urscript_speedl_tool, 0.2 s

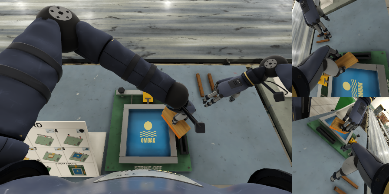R 321 558 299, 0 100 0, -99 0 -14, 96, tips 15 -12 123, 24 106 124, 6 106 126, -10 40 66, -21 39 59. L 130 550 208, -22 96 -15, -83 -26 -50, 22, tips 16 -28 124, 21 -65 125, 4 -65 125, -12 -65 122, -27 -64 109. Base. Head 2 60. Camera 700, 0 87 50, 100 0 0

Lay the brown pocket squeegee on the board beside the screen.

speedl(in_tool([0.001, -0.003, 0.000, 0.00, 0.00, 0.00]), a=5) # right
rq_move(0) # right
set_thumb([0.000, 0.000, 0.000]) # right
set_index([0.000, 0.000, 0.000]) # right
set_middle([0.000, 0.000, 0.000]) # right
set_ring([0.000, 0.000, 0.000]) # right
set_little([0.000, 0.000, 0.000]) # right
speedl(in_tool([0.096, -0.021, 0.004, 0.39, -0.22, 0.92]), a=5) # left
rq_move(235) # left
set_thumb([0.000, 0.000, 0.000]) # left
set_index([0.000, 0.000, 0.000]) # left
set_middle([0.000, 0.000, 0.000]) # left
set_ring([0.000, 0.000, 0.000]) # left
set_little([0.000, 0.000, 0.000]) # left
set_base([0.000, 0.000, 0.00])
set_head([0.00, 0.00])
